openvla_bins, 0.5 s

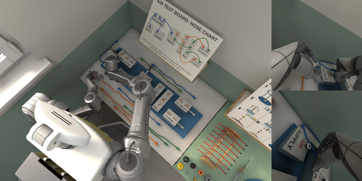R -141 -239 1412, 44 -1 90, -60 -75 29, 3, tips 17 37 122, 19 65 124, 7 47 80, -11 43 71. L -250 -116 1311, 51 -56 65, 84 50 -22, 11, tips 17 -31 122, 18 -71 124, 7 -47 80, -11 -44 71. Base. Camera 2036, -7 -31 -95

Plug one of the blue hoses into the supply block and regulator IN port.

128 128 128 128 128 128 0 130 150 118 133 108 115 128 128 125 128 128 126 128 128 128 128 128 128 27 128 128 128 128 128 128 128 128 128 128 128 128 128 128 128
